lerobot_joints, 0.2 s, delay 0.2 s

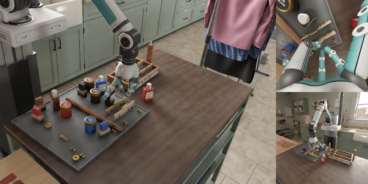R joints -8 46 87 0 47 2, 660 84 1002, 0 0 -100, 100 9 0, 14, tips 0 -15 147, 113 -37 129, 9 12 146, -9 12 147, -113 -36 129. Torso joints 822. Base. Camera 1215 -725 1683, -43 70 -57, 82 57 9
{"j1.pos": -7.9, "j2.pos": 46.4, "j3.pos": 86.9, "j4.pos": 0.0, "j5.pos": 46.8, "j6.pos": 2.5, "grip.pos": 9, "thumb_x.pos": 0.0, "thumb_y.pos": -15.1, "thumb_z.pos": 147.0, "index_x.pos": 112.7, "index_y.pos": -36.5, "index_z.pos": 129.0, "middle_x.pos": 9.1, "middle_y.pos": 11.9, "middle_z.pos": 146.5, "ring_x.pos": -9.1, "ring_y.pos": 12.3, "ring_z.pos": 146.9, "little_x.pos": -112.6, "little_y.pos": -36.4, "little_z.pos": 129.5, "t1.pos": 821.9, "forward.pos": 0.0, "left.pos": 0.0, "turn_left.pos": 0.0}

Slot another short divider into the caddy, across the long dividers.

{"j1.pos": -6.4, "j2.pos": 51.5, "j3.pos": 84.5, "j4.pos": -0.4, "j5.pos": 43.6, "j6.pos": 7.6, "grip.pos": 9, "thumb_x.pos": 0.0, "thumb_y.pos": -15.8, "thumb_z.pos": 146.4, "index_x.pos": 112.3, "index_y.pos": -36.5, "index_z.pos": 129.4, "middle_x.pos": 9.1, "middle_y.pos": 12.1, "middle_z.pos": 146.5, "ring_x.pos": -9.1, "ring_y.pos": 12.4, "ring_z.pos": 146.8, "little_x.pos": -112.5, "little_y.pos": -36.4, "little_z.pos": 129.6, "t1.pos": 821.9, "forward.pos": 0.0, "left.pos": -0.1, "turn_left.pos": 0.0}
